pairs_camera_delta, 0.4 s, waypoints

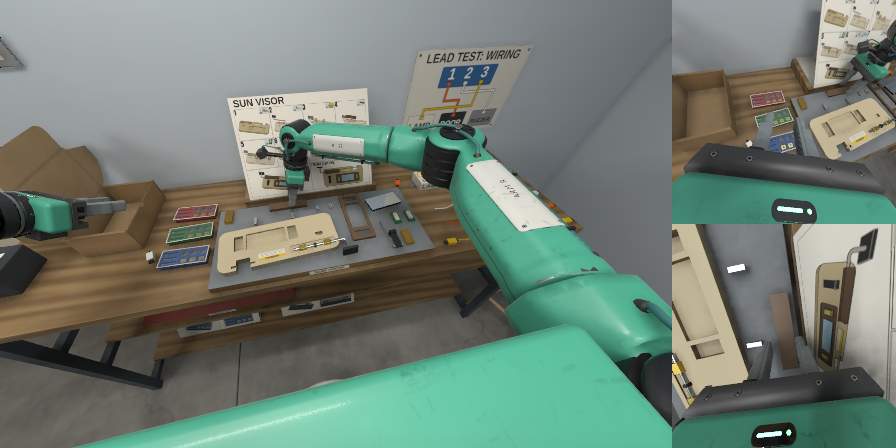R -144 -85 740, -21 69 69, -21 -72 66, 34. L -458 -40 464, 18 -19 96, 97 18 -14, 30. Base. Head -12 48. Camera 559, 0 -67 -74

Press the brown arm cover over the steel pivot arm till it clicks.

R: position x=-14 y=+14 z=+14 rotation rx=+0.5 ry=+0.0 rz=-0.1 | L: position x=-1 y=+0 z=+0 | base forward=+0 left=+0 turn_left=+0.0
